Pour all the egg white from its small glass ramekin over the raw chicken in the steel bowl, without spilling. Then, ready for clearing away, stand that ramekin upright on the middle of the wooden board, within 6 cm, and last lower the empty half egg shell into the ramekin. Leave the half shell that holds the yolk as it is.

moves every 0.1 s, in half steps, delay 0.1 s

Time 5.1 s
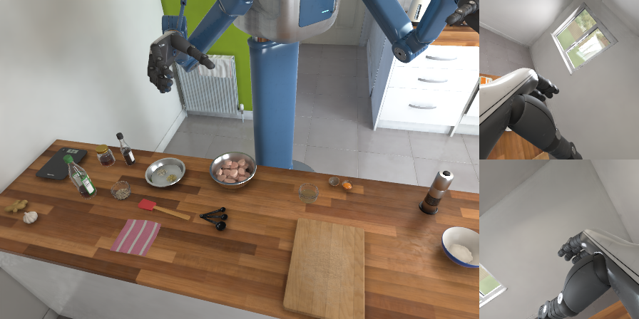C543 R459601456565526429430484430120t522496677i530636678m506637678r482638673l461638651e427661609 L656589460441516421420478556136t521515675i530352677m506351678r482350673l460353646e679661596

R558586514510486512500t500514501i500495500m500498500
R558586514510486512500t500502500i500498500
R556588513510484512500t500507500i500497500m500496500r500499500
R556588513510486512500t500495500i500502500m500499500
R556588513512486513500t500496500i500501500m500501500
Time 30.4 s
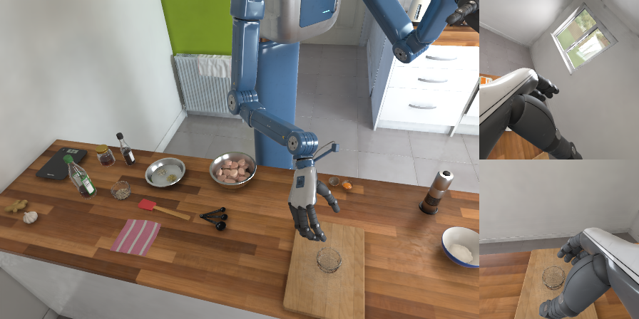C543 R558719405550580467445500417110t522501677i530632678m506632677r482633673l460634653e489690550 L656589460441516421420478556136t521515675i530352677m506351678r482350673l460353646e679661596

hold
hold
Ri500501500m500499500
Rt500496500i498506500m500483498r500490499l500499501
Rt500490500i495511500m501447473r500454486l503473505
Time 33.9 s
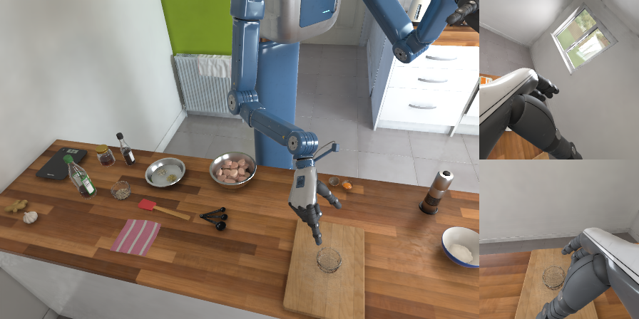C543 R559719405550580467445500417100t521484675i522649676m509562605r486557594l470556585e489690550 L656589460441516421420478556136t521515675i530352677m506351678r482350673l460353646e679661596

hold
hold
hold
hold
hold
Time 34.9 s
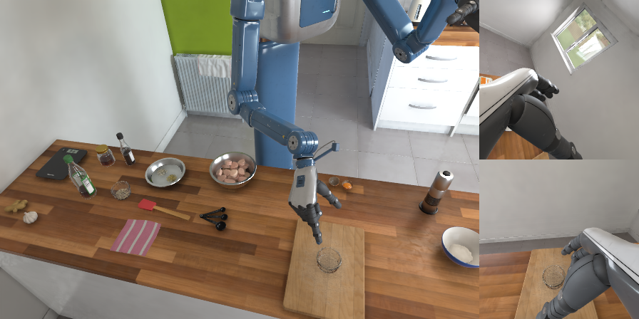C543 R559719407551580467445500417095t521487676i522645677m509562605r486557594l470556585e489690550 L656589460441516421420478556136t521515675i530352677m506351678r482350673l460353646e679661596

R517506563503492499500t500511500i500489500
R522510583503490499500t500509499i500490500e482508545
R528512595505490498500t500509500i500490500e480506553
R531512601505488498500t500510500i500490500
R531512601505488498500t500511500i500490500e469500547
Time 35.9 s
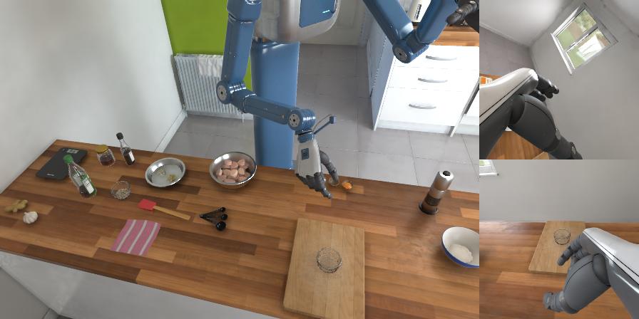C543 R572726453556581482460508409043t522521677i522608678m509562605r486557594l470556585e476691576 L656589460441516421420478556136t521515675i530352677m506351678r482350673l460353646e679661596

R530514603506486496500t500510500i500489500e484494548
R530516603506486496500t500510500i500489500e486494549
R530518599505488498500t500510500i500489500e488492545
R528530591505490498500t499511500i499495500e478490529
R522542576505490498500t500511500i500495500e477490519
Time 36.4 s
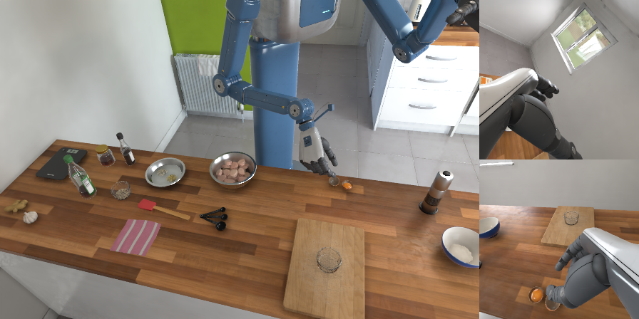C543 R580730479559580491470512405019t522536677i522592678m509562605r486557594l470556585e471689591 L656589461441516421420478556136t521515675i530352677m506351678r482350673l460353646e679661596

R513558554t500501499i500496499e478494504
R507560530503496499500t501505498i501489498m500500498r500501497l501500497e484496492
R503548513t500501500i500498500m500500501r500500499l501500500
R498530504501498498500t500502500i500499500m500500501l501500500
R497514501t501508498i501494498m500500497r500500498l500500498
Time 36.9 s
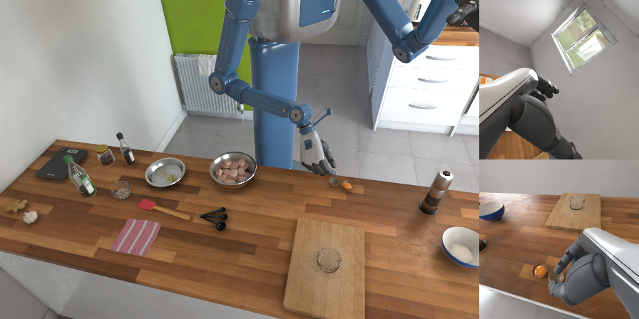C543 R583744489560580496474514405007t522544676i523585678m509561605r486557593l470556584e467688594 L656589460441516421420478556136t521515675i530352677m506351678r482350673l460353646e679661596

R496504503t499500500i499502500m500501500r500500501l500500501
Rt499500500i500501500r500500501l500500501
Rt500504499i500496499m500500499r500501499l500500499
Rt501513497i502487496m500500495r500500496l501500496
Rt501513496i502487496r500500496l501501496
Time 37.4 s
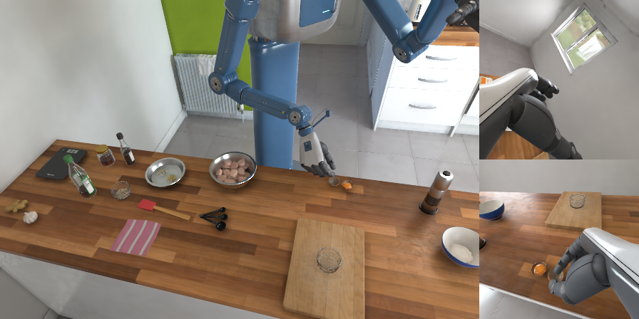C543 R583745489560580496474515405001t522549675i523581676m509562604r486557592l470556583e466687594 L656589460441516421420478556136t521515675i530352677m506351678r482350673l460353646e679661596

R500498500t499493502i498508502m500500503r500500503l500500502
R498498499t499490503i498513504m500499505r500500503l500500503
Rm500500503r500500503
Rm500500501r500500501l500500501
hold
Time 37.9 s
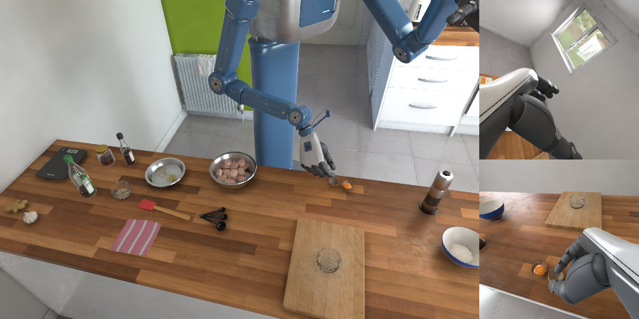C543 R583745489560580496474515405006t521547676i522586678m509562605r486557593l470556584e466687594 L656589460441516421420478556136t521515675i530352677m506351678r482350673l460353646e679661596

hold
R501506503497500501500
R504514505
R506524505495502502500
R509528505495502502500e512504495
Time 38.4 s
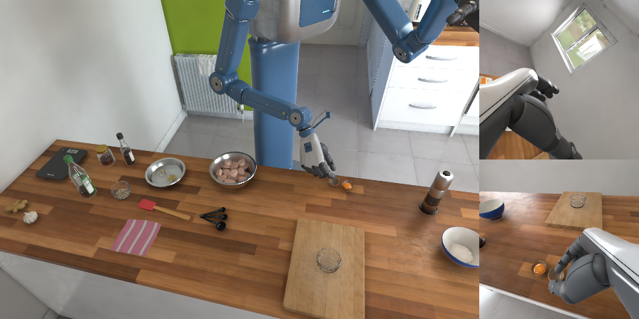C543 R583747489560580495474513404007t521546676i522587678m509562605r486557594l469556584e467688594 L656589460441516421420478556136t521515675i530352677m506351678r482350673l460353646e679661596

R510530507494502504500e500504482
R509528505492502503500e505504487
R506526505495502502500e509504496
R504518505497502501500e506502492
R501508503e503502490
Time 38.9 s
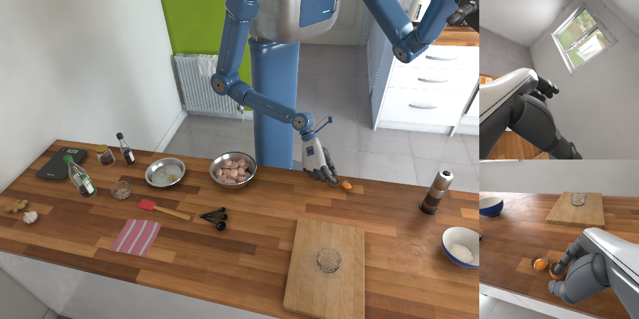C543 R585755489558581490472508404007t521546676i522587678m509562605r486557594l469556584e469688594 L656589460441516421420478556136t521515675i530352677m506351678r482350673l460353646e679661596

hold
hold
hold
R499500502t500503500i500497500
Rt500505500i500496500
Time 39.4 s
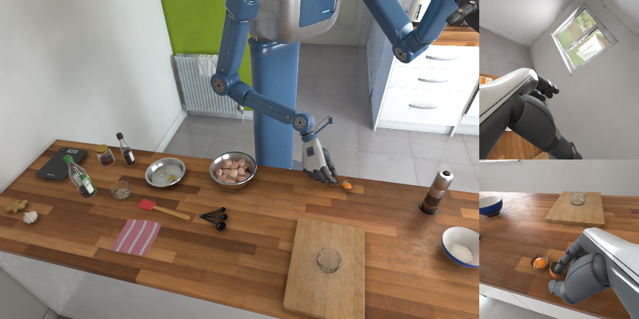C543 R585756490558581489472507404007t521546676i522587678m509562605r486557594l469556584e469688593 L656589460441516421420478556136t521515675i530352677m506351678r482350673l460353646e679661596

R499500502498500499500i500495500
Rt500504500i500495500
Rt500503500i501495500
Rt500503500i501495500
Rt500504500i501495500
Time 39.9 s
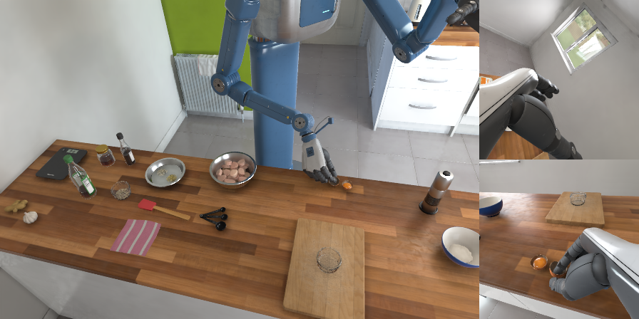C543 R585756489558581489472507404000t521552676i523580678m509562605r486557594l469556584e469688593 L656589460441516421420478556136t521515675i530352677m506351678r482350673l460353646e679661596

Ri501495500
Rt500504500i500496500
Rt499500500i500498500
R499496502t500502499i500497499m500500498r500500498l501500499
R500486500m500500496r500500497l501500498
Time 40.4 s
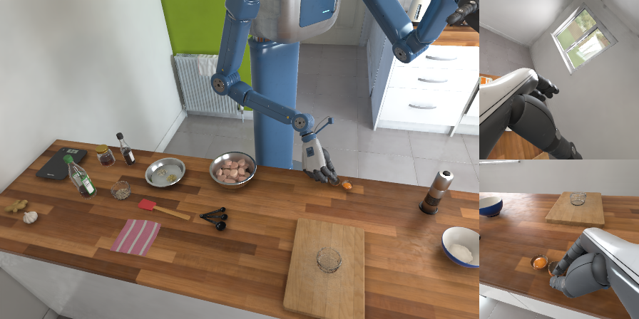C543 R585756489558581489472507404000t521555677i523575679m509562605r486557594l469556584e469688594 L656589460441516421420478556136t521515675i530352677m506351678r482350673l460353646e679661596

R499474497t501505499i501496499m500500496r500501496l501501497
R496454494m500500497
R496438491l500500498e488498476
R494426481502500501500m500500499l500500499e488500467
R491426469502502501500e494502459
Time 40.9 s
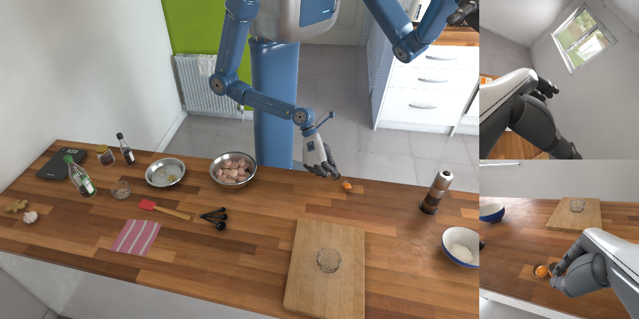C543 R585745488558581488471507404000t521556677i524574679m509562601r486558589l470556581e467688592 L656589460441516421420478556136t521515675i530352677m506351678r482350673l460353646e679661596

R486434448504506502500e505506446
R481446427506510505500e517508432
R478462408508512506500
R475478395510514507500
R473488390511516505500
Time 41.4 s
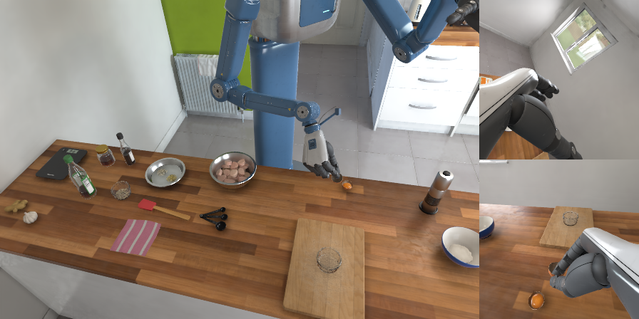C543 R581732470554583488464510407000t521556677i524574679m509562600r486558589l470556580e469689579 L656589460441516421420478556136t521515675i530352677m506351678r482350673l460353646e679661596

R472488391511516505500e542504409
R472488393510516507500e543500407
R470486392509518509500e547496407
R472486393509518509500
R472486393509518509500
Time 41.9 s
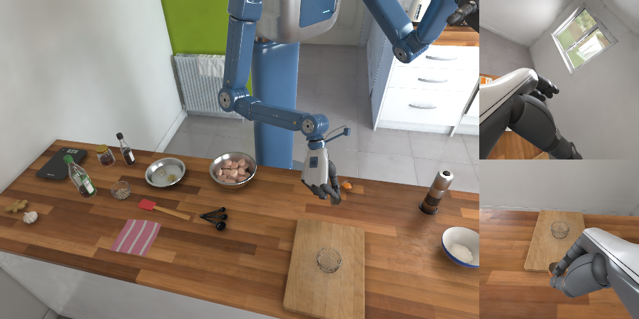C543 R574730444549587489451517414000t521556677i524574679m509562600r486558589l470556580e479690558 L656589460441516421420478556136t521515675i530352677m506351678r482350673l460353646e679661596

R473488394510516507500
R474488392510516507500e551476405
R472488391509518509500e550470402
R472488391507518508500e553464401
R473490394507518508500
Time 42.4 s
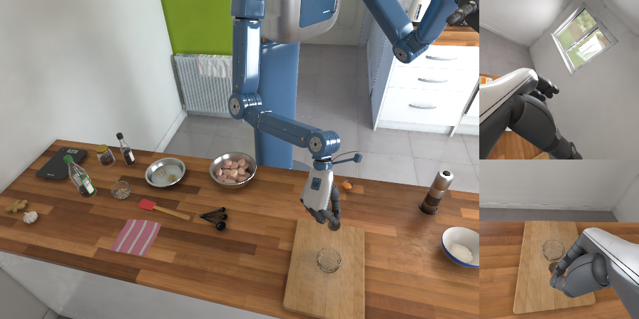C543 R567728412541591491437522426000t521556677i524574679m509562600r486558589l470556580e492685535 L656589460441516421420478556136t521515675i530352677m506351678r482350673l460353646e679661596

R473492399507516508500
R478508417507514508500
R482526439504512506500
R490534470
R496526494
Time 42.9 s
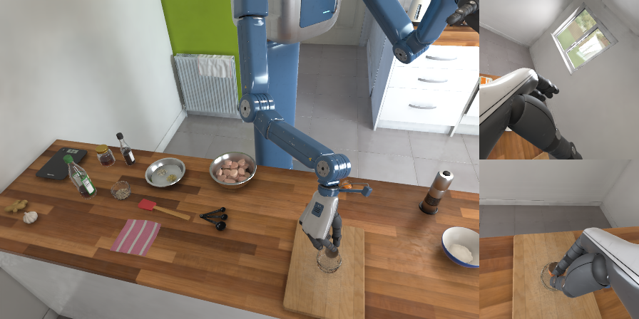C543 R561730390536593494428524435000t521556677i524574679m509562600r486558589l470556580e504675515 L656589460441516421420478556136t521515675i530352677m506351678r482350673l460353646e679661596

R499514506
hold
hold
hold
hold
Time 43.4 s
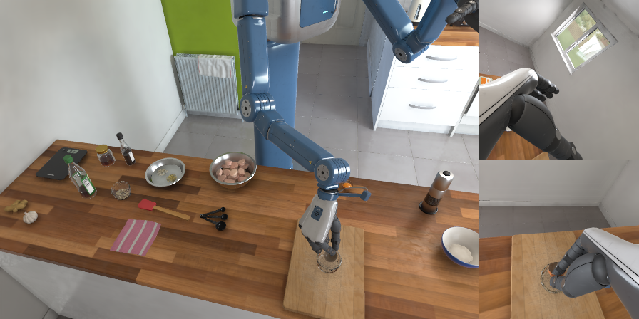C543 R561734389536593492427522435000t521556677i524574679m509562600r486558589l470556580e505675515 L656589461441516421420478556136t521515675i530352677m506351678r482350673l460353646e679661596

R501498503
hold
R502496505
hold
hold
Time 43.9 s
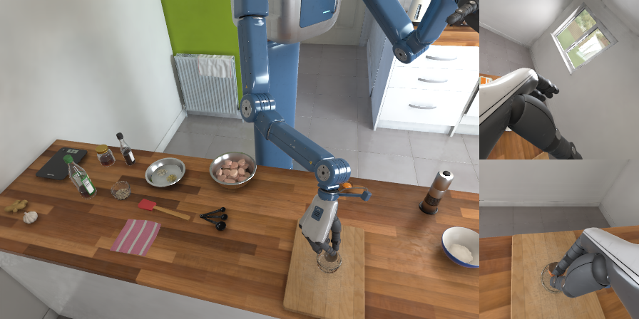C543 R561735389535593492427522435000t521556677i524574679m509562600r486558589l470556580e505675515 L656589460441516421420478556136t521515675i530352677m506351678r482350673l460353646e679661596

hold
hold
R499508502502500501500
R498518504
R498530504
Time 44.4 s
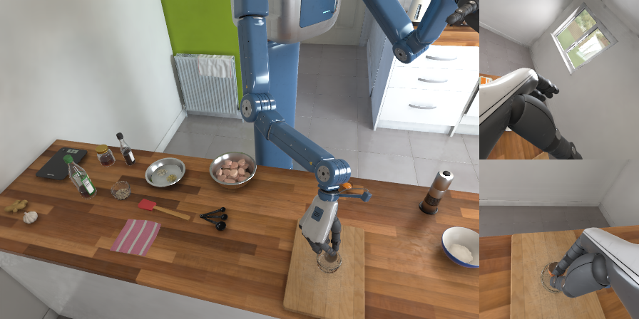C543 R561736389535593493427522436000t521556677i524574679m509562600r486558589l470556580e505675514 L656589460441516421420478556136t521515675i530352677m506351678r482350673l460353646e679661596

R498536504
R498534504
R497528505
R498520504
R498516504
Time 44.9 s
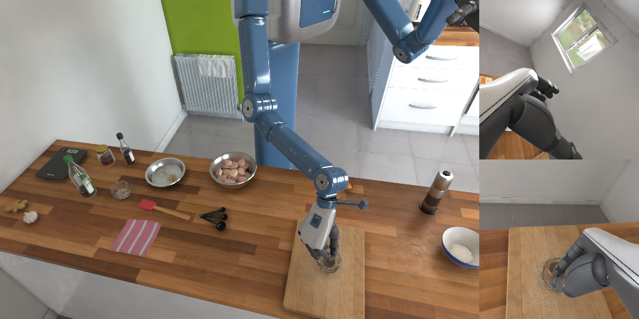C543 R560745389535593493427523436000t521556677i524574679m509562600r486558589l470556580e506675515 L656589460441516421420478556136t521515675i530352677m506351678r482350673l460353646e679661596

R499506502
hold
hold
hold
hold
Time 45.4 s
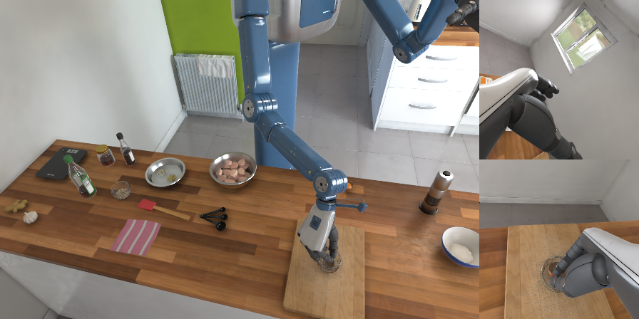C543 R560747389535593493427522436000t521556677i524574679m509562600r486558589l470556580e507675515 L656589460441516421420478556136t521515675i530352677m506351678r482350673l460353646e679661596

hold
hold
hold
R498494504t501502500i500498500
Rt500499500i500501500
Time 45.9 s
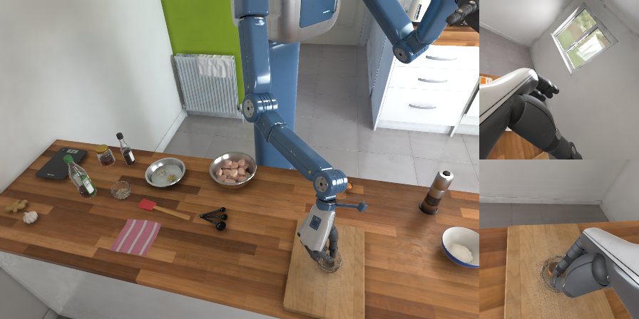C543 R560747389535593493427522436000t521556677i524574679m509562600r486558589l470556580e507675515 L656589460441516421420478556136t521515675i530352677m506351678r482350673l460353646e679661596

R497496501
hold
Rt500500499i499503501
R499494502i499504501
R497486501t500496500i498513502
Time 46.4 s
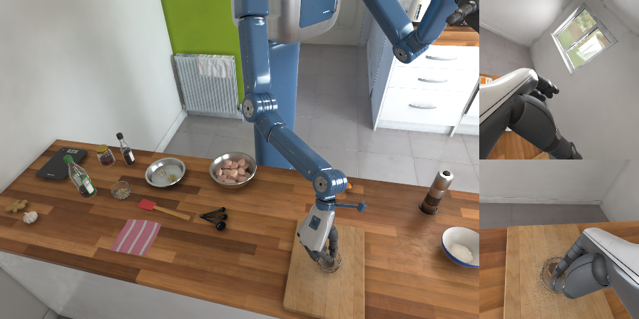C543 R560747389535593493427522436000t521553677i524573679m509562600r486558589l470556580e507675515 L656589460441516421420478556136t521515675i530352677m506351678r482350673l460353646e679661596

R496474500t500492500i498515499m500500503r500500502l500499502e496490487
R491458500t500494500i499511499m500500504r500500503l500500502
R489448499t500498500i500503498m500500504l500500503
R492454498t500502500r499499502l500500502
R494468499t500503500r499499502
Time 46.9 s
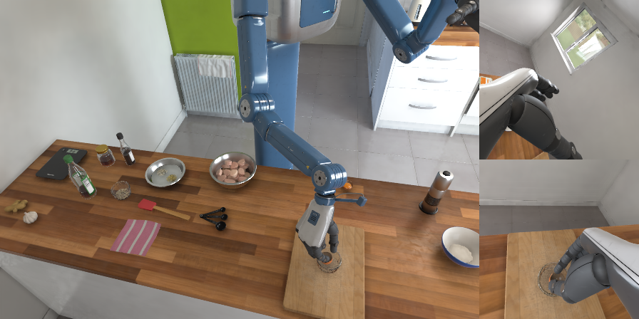C543 R558739388535593492427522436006t521547677i523585678m509562604r486558592l469556583e504675514 L656589460441516421420478556136t521515675i530352677m506351678r482350673l460353646e679661596

R497484501i500499500l501499501
Rm500500501r500500501
hold
hold
hold
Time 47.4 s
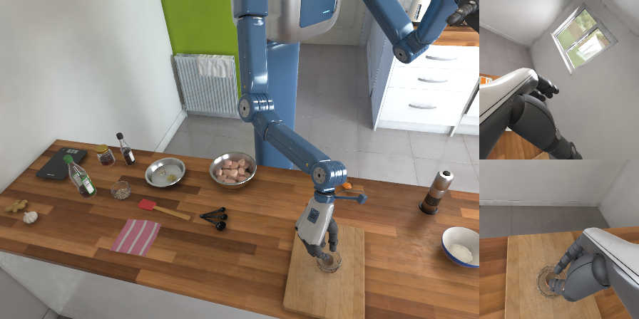C543 R558736388535593493427522436002t521549677i523584678m509562605r486557594l470555585e503674514 L656589460441516421420478556136t521515675i530352677m506351678r482350673l460353646e679661596

hold
hold
hold
hold
R499488511496500498500t500499500i499501500
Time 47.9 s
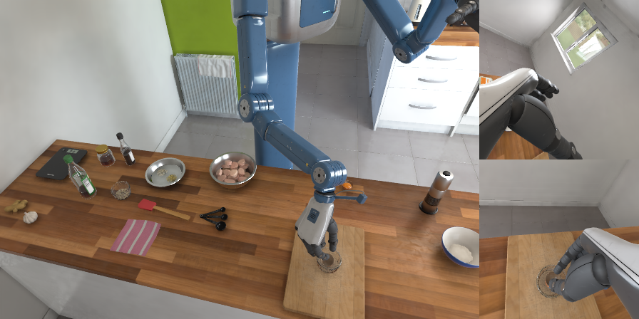C543 R558736388535593493427522436002t521549677i523584678m509562605r486557594l470555585e503674514 L656589460441516421420478556136t521515675i530352677m506351678r482350673l460353646e679661596

R496478521492500498500t500495500i499505500
R490462537483502498500t500492500i499508500
R487444552477502497500t500489500i499510500
R483430568471504496500t500489500i499511500
R482424574466504496500t500489500i499511500e441534584
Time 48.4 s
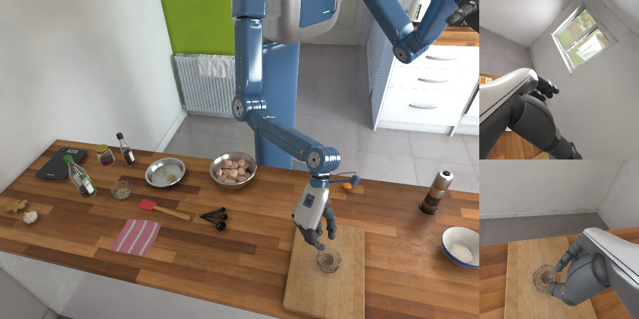C543 R555726395536591480426515434016t521540677i522593678m509562606r486557594l470555585e496680523 L656589460440516421420478556136t521515675i530352677m506351678r482350673l460353646e679661596

R483430572466502496500t500489500i500512500
R487440561471502496500t500491500i500509500
R492458541481500497500
R496474525488500496500
R497488510
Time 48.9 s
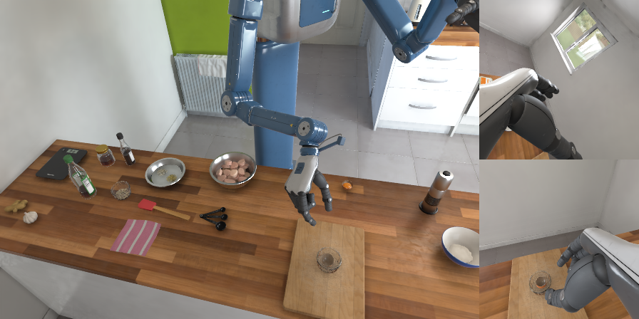C543 R552711409538582458425501434037t521526677i521607678m509562606r486557594l470555585e483687543 L656589461441516421420478556136t521515675i530352677m506351678r482350673l460353646e679661596

R499496506498500499500
R499496502
hold
hold
hold
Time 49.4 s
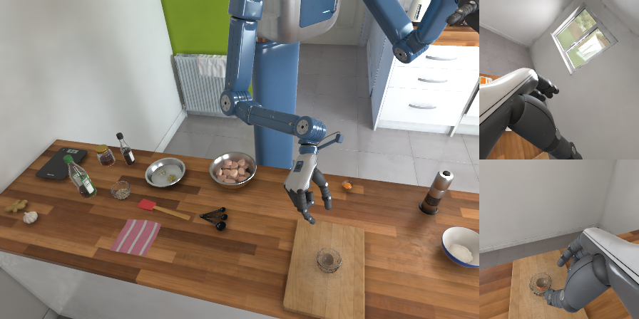C543 R551710410539581457425500434037t521526677i521607678m509562606r486557594l470555585e482687545 L656589460441516421420478556136t521515675i530352677m506351678r482350673l460353646e679661596

hold
hold
hold
hold
hold
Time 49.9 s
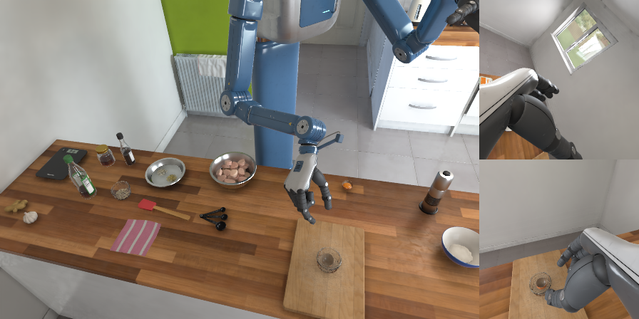C543 R551710410539581457425500434037t521526677i521607678m509562606r486557594l470555585e482687545 L656589460441516421420478556136t521515675i530352677m506351678r482350673l460353646e679661596

hold
hold
hold
hold
hold
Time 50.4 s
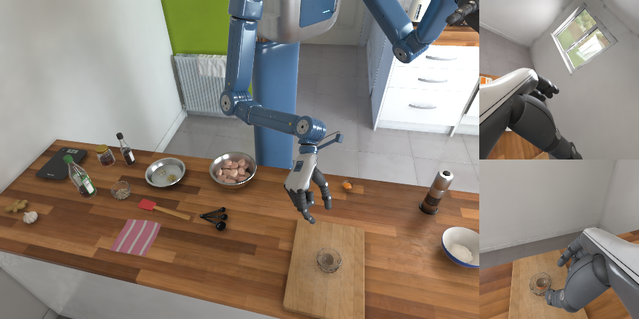C543 R551710410539581457425500434037t521526677i521607678m509562606r486557594l470555585e482687545 L656589460441516421420478556136t521515675i530352677m506351678r482350673l460353646e679661596

done
